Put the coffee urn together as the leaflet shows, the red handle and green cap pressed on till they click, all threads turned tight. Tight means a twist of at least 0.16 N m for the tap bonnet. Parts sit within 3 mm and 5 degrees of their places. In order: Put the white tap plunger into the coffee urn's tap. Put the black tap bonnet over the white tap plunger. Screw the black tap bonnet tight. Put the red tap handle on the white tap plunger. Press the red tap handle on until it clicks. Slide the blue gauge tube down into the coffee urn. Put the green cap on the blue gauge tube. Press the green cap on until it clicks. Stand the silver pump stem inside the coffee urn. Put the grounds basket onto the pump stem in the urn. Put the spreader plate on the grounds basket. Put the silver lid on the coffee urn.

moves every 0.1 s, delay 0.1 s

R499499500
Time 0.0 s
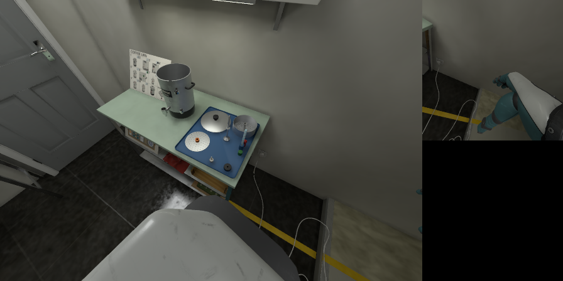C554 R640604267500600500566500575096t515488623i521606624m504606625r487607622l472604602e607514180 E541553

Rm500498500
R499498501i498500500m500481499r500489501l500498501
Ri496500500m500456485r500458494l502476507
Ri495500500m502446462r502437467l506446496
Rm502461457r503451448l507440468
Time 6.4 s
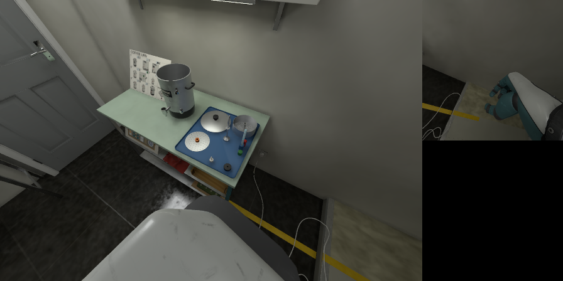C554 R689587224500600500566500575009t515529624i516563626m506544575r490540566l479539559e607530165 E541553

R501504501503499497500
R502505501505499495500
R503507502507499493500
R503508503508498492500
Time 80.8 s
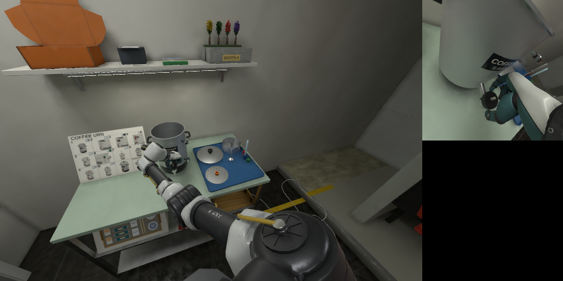C535 R446655397500600500545500589027t505517625i526576625m507544571r490540564l478540557e482607309 E454535

Rt494510500i505491500
Rt503511500i497490499
Rt508512500i494489498
Rt509507500i495492498
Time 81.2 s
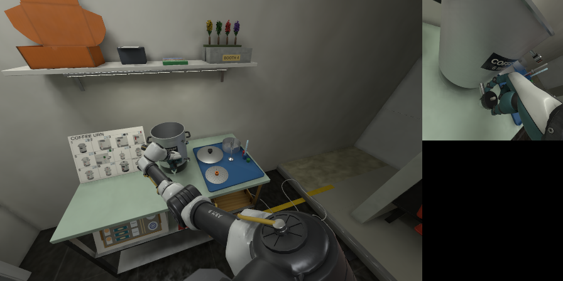C535 R446655397500600500545500589011t495528625i534565625m507544571r490540564l478540557e482607309 E454535

Rt509506500i494493498
Rt510505500i493494498
Rt511505499i492495498
Rt513505499i492495498
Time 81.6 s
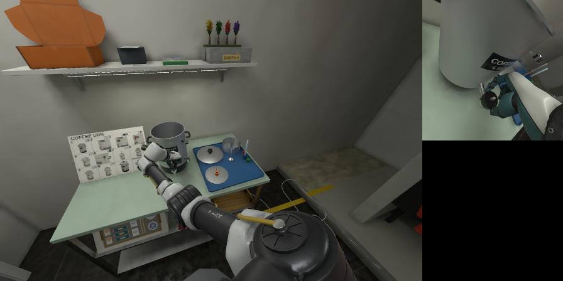C535 R446655397500600500545500589014t499526625i530567626m507544571r490540564l478540557e482607309 E454535

Rt514506499i491494498
Rt514508498i491493498
Rt513509498i492492498
Ri495491498
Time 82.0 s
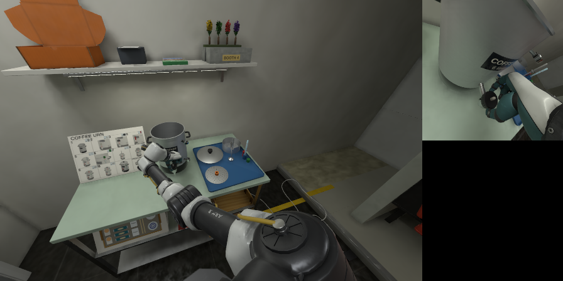C535 R446655397500600500545500589022t510521625i519571626m507544571r490540564l478540557e482607309 E454535

Rt505500500i496501500
Rt503498499i498504500
Rt502497500i499505500
Rt497497500i504504500
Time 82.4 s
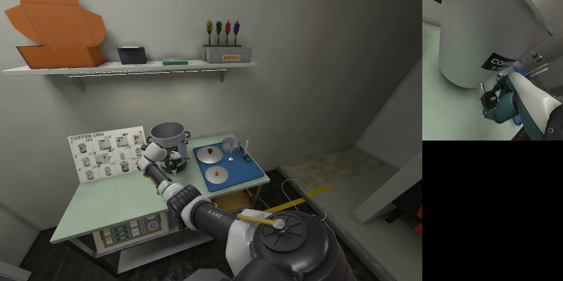C535 R446655397500600500545500589026t516518624i514574625m507544571r490540564l478540557e482607309 E454535

Rt488500500i512500500
Rt481505500i518495500
Rt481509499i517492499
Rt490510499i509491499
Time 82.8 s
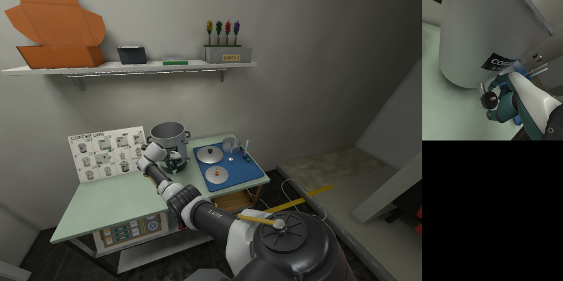C535 R446655397500600500545500589024t501519625i530574626m507544571r490540564l478540557e482607309 E454535

Rt500510500i501491499
Rt507511500i495489499
Rt508510500i494490499
Rt508506501i494493499
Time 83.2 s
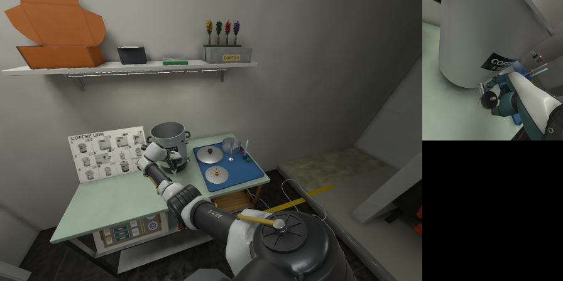C535 R446655397500600500545500589011t496529624i534565625m507544571r490540564l478540557e482607309 E454535

Rt509505500i493494498
Rt511505500i492494498
Rt512505499i491495498
Rt513506498i491494497
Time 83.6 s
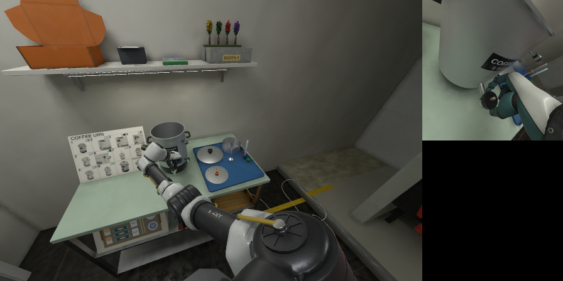C535 R446655397500600500545500589015t500525625i529568626m507544571r490540564l478540557e482607309 E454535

Rt513507498i491493498
Rt513509498i492492498
Rt511510498i493491498
hold
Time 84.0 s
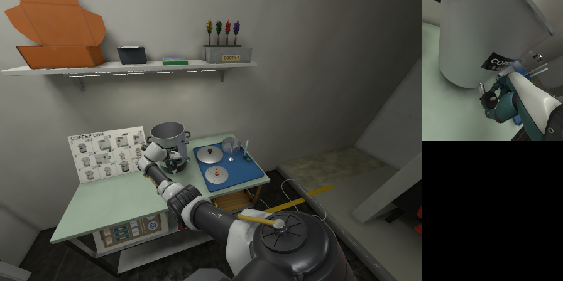C535 R446655397500600500545500589022t512521625i517572625m507544571r490540564l478540557e482607309 E454535

Rt503498499i498503500
Rt501496499i499506500
Rt499496500i501505500
Rt491499500i508502500
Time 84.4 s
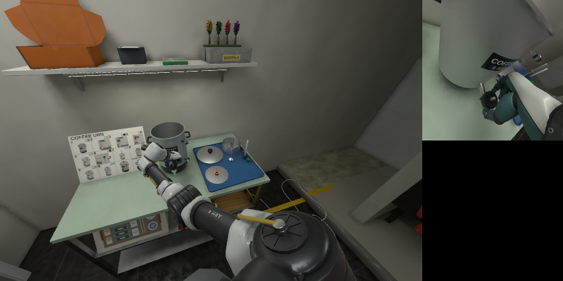C535 R446655397500600500545500589027t516518624i514576625m507544571r490540564l478540557e482607309 E454535

Rt483503500i516497500
Rt481508500i519492500
Rt486509500i513491500
Rt496510500i504491499
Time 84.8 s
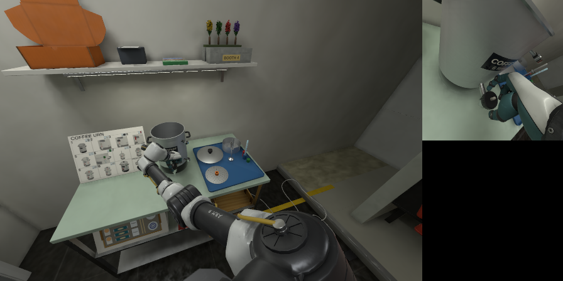C535 R446655397500600500545500589021t497521624i533572625m507544571r490540564l478540557e482607309 E454535

Rt504511500i496490499
Rt508511500i494490498
Rt509507500
Rt509506500i494493498
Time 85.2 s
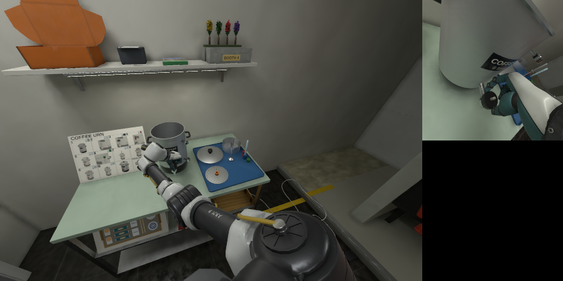C535 R446655397500600500545500589011t496529624i534566625m507544571r490540564l478540557e482607309 E454535

Rt511505500i493494498
Rt511505499i491494498
Rt513505499i490494498
Rt513506499i490494498
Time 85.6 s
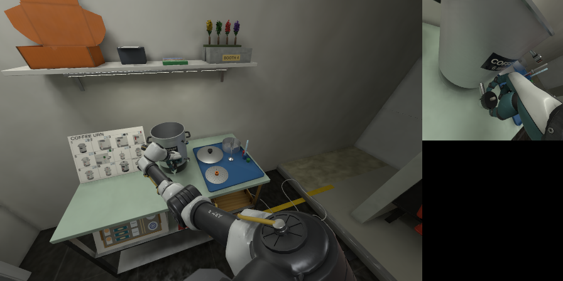C535 R446655397500600500545500589017t501525624i528569626m507544571r490540564l478540557e482607309 E454535

Rt513508498i491492498
Rt512510498i493491498
Rt510511498i496491498
Rt505500500i497501500
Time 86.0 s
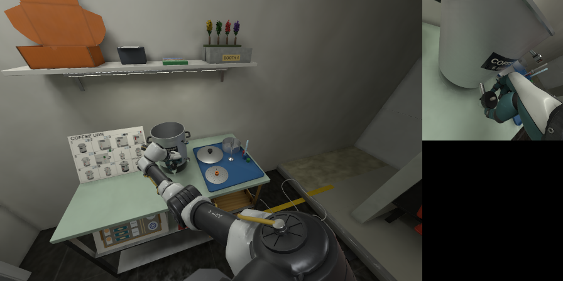C535 R446655397500600500545500589022t512521625i517572625m507544571r490540564l478540557e482607309 E454535

Rt503496500i499505500
Rt501496500i499505500
Rt495497500i505503500
Rt485501500i513499500
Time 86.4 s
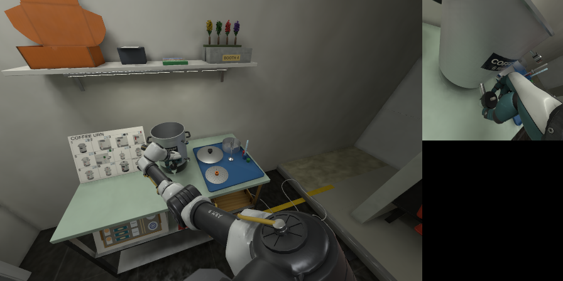C535 R446655397500600500545500589028t517517625i514577625m507544571r490540564l478540557e482607309 E454535

Rt480506500i519494500
Rt483509499i517491500
Rt493510499i508491499
Rt502511500i499490499
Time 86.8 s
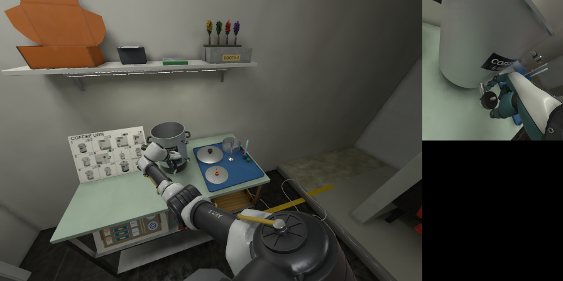C535 R446655397500600500545500589019t495523625i535570626m507544571r490540564l478540557e482607309 E454535

Rt507511500i494489498
Rt509508500i494492498
Rt509506500i494493498
Rt509506500i493494498
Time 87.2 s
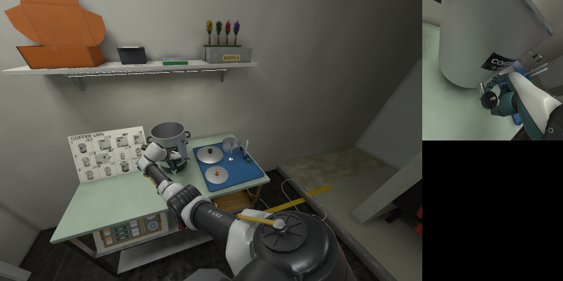C535 R446655397500600500545500589011t497528625i533565625m507544571r490540564l478540557e482607309 E454535

Rt511505499i492495498
Rt512505499i491495498
Rt514506499i491494498
Rt515507499i491494498
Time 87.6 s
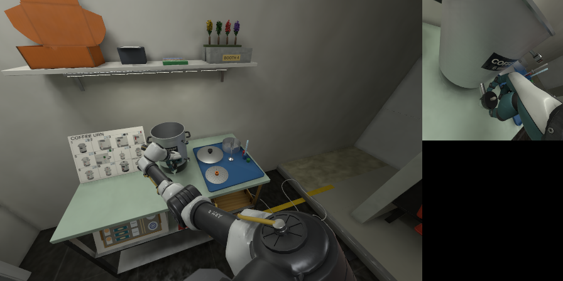C535 R446655397500600500545500589017t502524624i526569625m507544571r490540564l478540557e482607309 E454535

Rt515508498i491493498
Rt514509498i493492498
Rt510499500i495501500
Rt508497500i497504500
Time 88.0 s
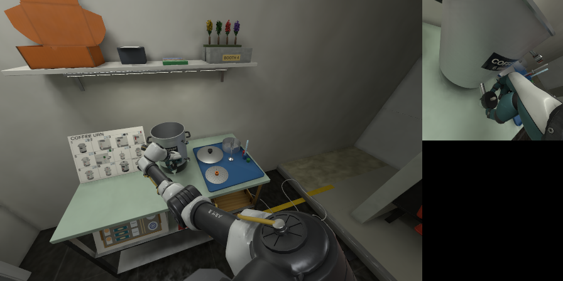C535 R446655397500600500545500589022t510521624i516572625m507544571r490540564l478540557e482607309 E454535

Rt506496500i498505500
Rt499497500i501504500
Rt489500500i509501500
Rt482504500i517496500
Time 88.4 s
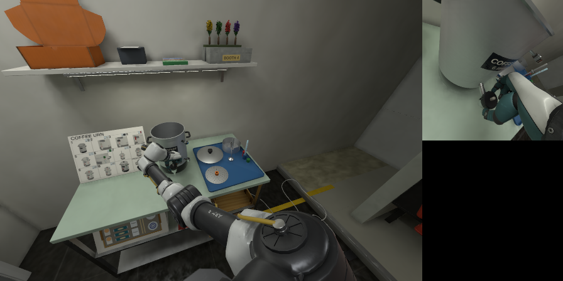C535 R446655397500600500545500589029t515517624i516577625m507544571r490540564l478540557e482607309 E454535

Rt481509500i519492500
Rt488509500i511491500
Rt498510500i502490499
Rt506512500i495489498
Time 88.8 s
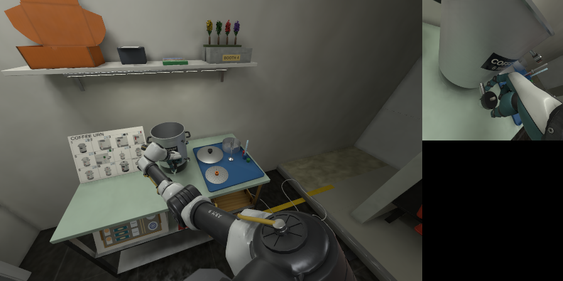C535 R446655397500600500545500589016t494525624i535569625m507544571r490540564l478540557e482607309 E454535

Rt508511500i494490498
Rt509506500i495493498
Rt509505500i494494498
Rt511504499i493494498
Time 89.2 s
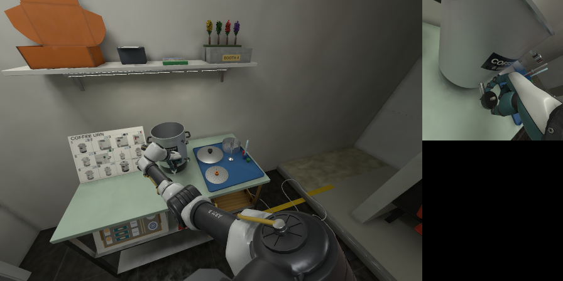C535 R446655397500600500545500589011t497529624i533565625m507544571r490540564l478540557e482607309 E454535

Rt512504499i491495498
Rt515504499i491495498
Rt517505499i490495498
Rt518506499i490494498
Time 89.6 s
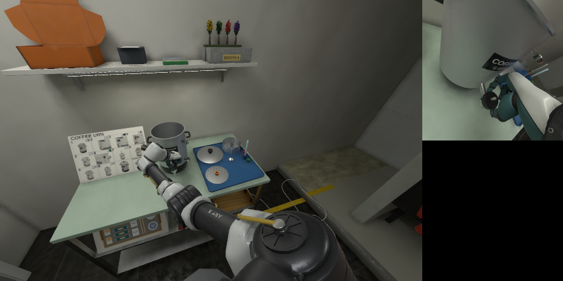C535 R446655397500600500545500590016t500525623i526569625m507544571r490540564l478540557e483607309 E454535

Rt517507499i491493498
R499497498500501500500t515509499
Rt511497501i497503501
Rt510494501i498506501
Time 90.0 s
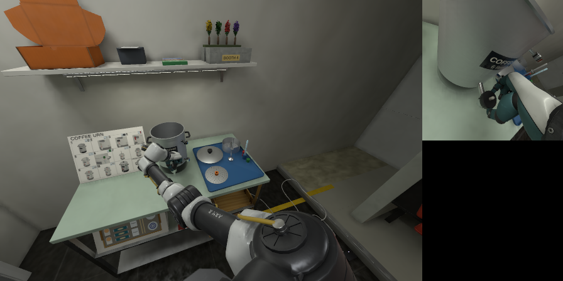C535 R446655397501600500545500589020t508523623i515571625m507544571r490540564l478540557e482608309 E454535

Rt507494501i499506500
Rt495498500i506503500
Rt485502500i515498500
Rt480507500i519493500
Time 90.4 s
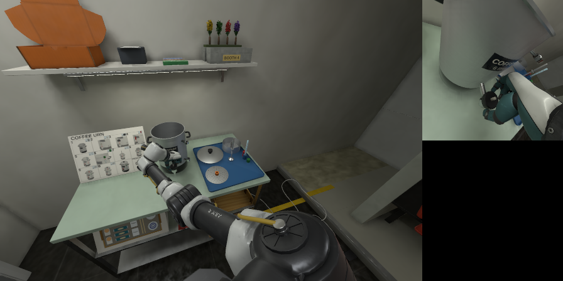C535 R446655397500600500545500589029t512517625i518577626m507544571r490540564l478540557e482607309 E454535

Rt485510500i515491500
Rt494510499i505491499
Rt503511500i497490499
Rt508511500i494489498
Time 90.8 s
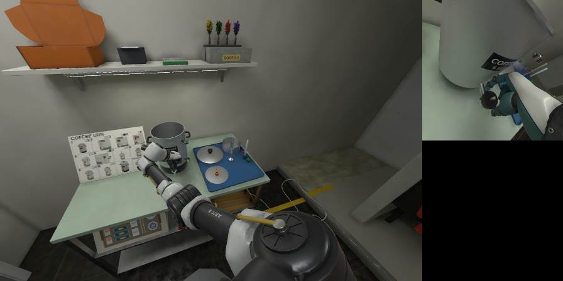C535 R446655397500600500545500589013t495527624i535567625m507544571r490540564l478540557e482607309 E454535

Rt509507500i494492498
Rt509506500
Rt510505500i493494498
Rt512505500i492494498
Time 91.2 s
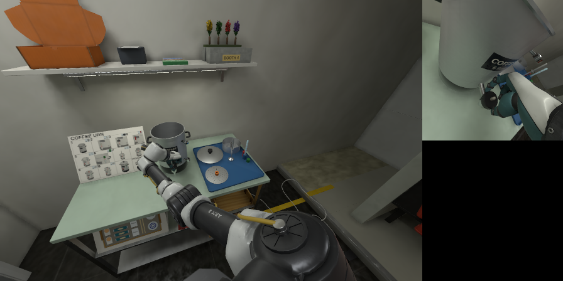C535 R446655397500600500545500589012t497528624i532566625m507544571r490540564l478540557e482607309 E454535

Rt514505499i491495498
Rt515505499i490495498
Rt516506499i490494498
Rt516507499i491492498
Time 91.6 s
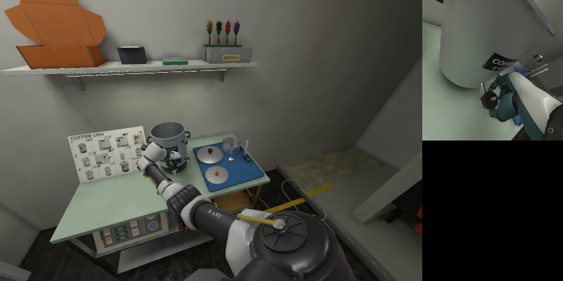C535 R446655397500600500545500589018t502524624i523571626m507544571r490540564l478540557e482607309 E454535

Rt516508499i494491498
Rt512507499i498492499
Rt510502500i498498500
Rt510495501i498505500
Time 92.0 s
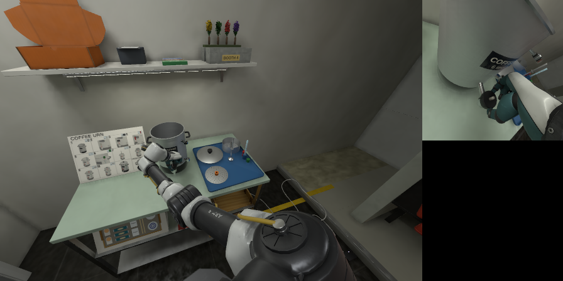C535 R446655397501600500545500589020t507523624i515571625m507544571r490540564l478540557e482607309 E454535

Rt510494501i498506500
R499497499t506496500
Rt500498500i500502500
Ri501501500
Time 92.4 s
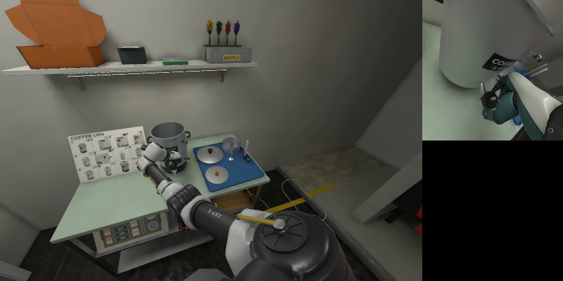C535 R446655397500600500545500589029t517517624i513577626m507544571r490540564l478540557e482607309 E454535

Rt498500500i502500500
Rt501500500i500499500
Rt499500500i501500500m500500503r500500502l500500501
hold
R500497499t499501500i501500500
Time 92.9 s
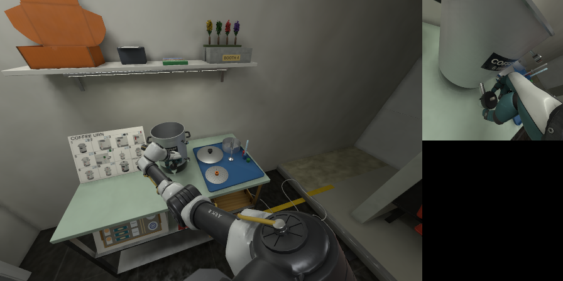C535 R446655397500600500545500589029t516516624i514577626m507544571r490540564l478540557e482607309 E454535

R500487498i500499500l501499501
R501475498t500505500i499495500
R505466497500497501500t500505500
R510464495500493501500t500505500i500495500
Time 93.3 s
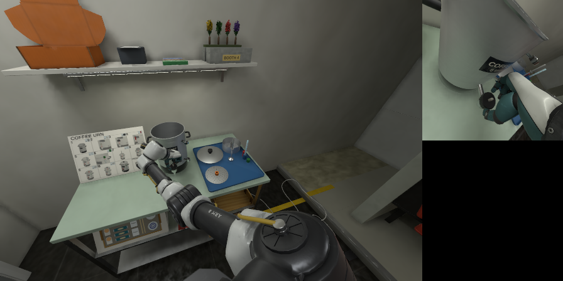C535 R446651397500600500545500589027t515518625i515575626m506544574r490540566l479539559e482607309 E454535

R518469493499488502500t501504499i501495499
R524475492499483502500t500502500i500498500
R531485491499480502500
R532493489499479503500
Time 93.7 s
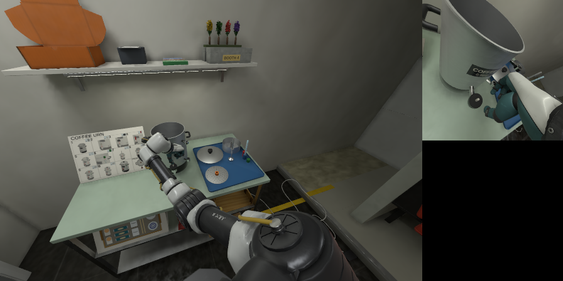C535 R452639396498600499533501595018t515523624i515570625m507544574r490540566l479539559e489613308 E454535

R534502487499480503500
R535507486499481503500
R530510486499484502500
R523510489500488501500
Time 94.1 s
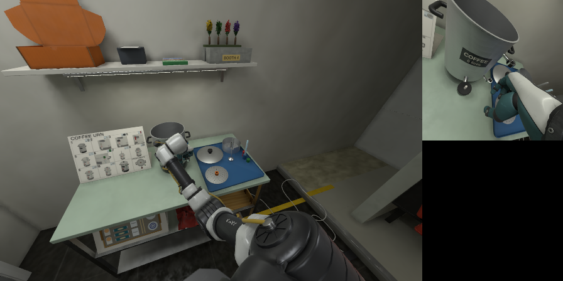C535 R464640391495600497506503600019t515523625i515571626m507544574r490540566l479539559e506624307 E454535

R512506493500494501500
hold
hold
hold
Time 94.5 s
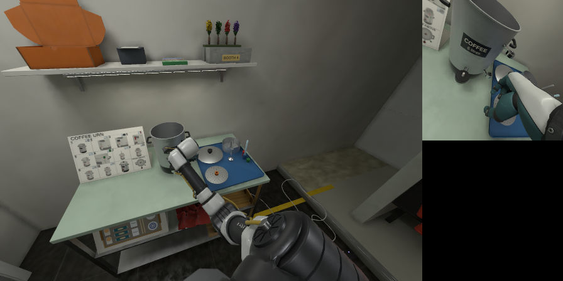C535 R470643389493600496495503600019t515523625i515571626m507544574r490540566l479539559e516627306 E454535

hold
B500499500
B500493500
B501485500
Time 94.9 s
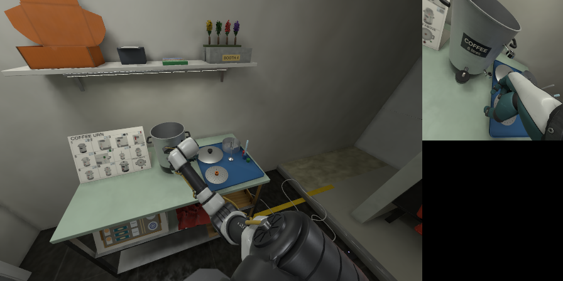C535 R470643389494600496496503600019t515523625i515571626m507544574r490540566l479539559e516627306 E454535

B502477500
B503469500
B503462500
R501499500 B503455500
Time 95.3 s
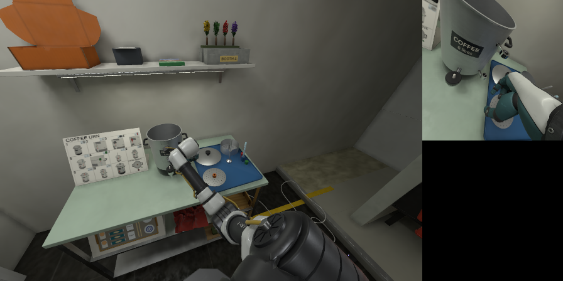C535 R471643389494600496496503600019t515523625i515571626m507544574r490540566l479539559e519627309 E454535

B503451500
B504447500
B504445500
B504443500
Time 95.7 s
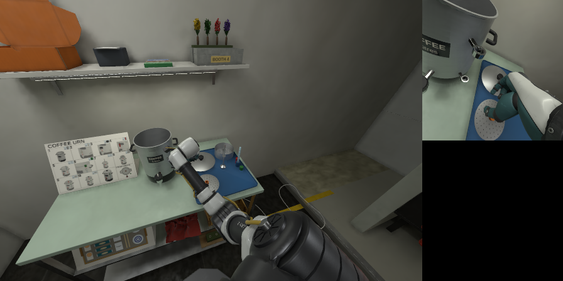C535 R470643389494600496496504600019t515523625i515571626m507544574r490540566l479539559e519627308 E454535

B504443500
B504444500
B504447500
B504451500
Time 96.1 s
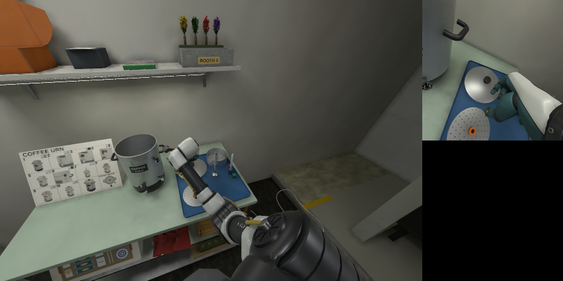C535 R470643389493600496496504600019t515523625i515571626m507544574r490540566l479539559e516627306 E454535

B503456500
B503462500
B502469500
B502477500
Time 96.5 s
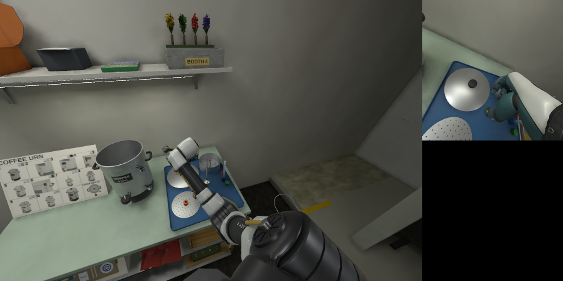C536 R470643388494600496496504600019t515523625i515571626m507544574r490540566l479539559e517627306 E454535

B501485500
hold
hold
hold
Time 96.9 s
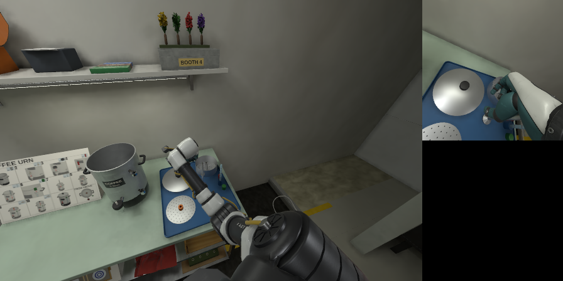C536 R469643388493600496496504600019t515523625i515571626m507544574r490540566l479539559e515627304 E454535

R502493506500496501500 B500500500
R506490517500492501500
R512488528499487502500
R516490531499483502500
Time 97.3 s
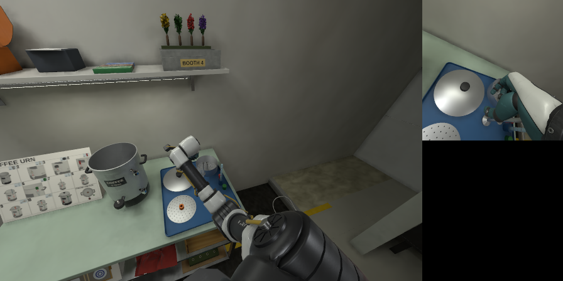C535 R471642390493600496493503600019t515523625i515571626m507544574r490540566l479539559e519626309 E454535

R522494530499480503500
R525497526500479503500
R531503522500479503500
R534508517500480503500
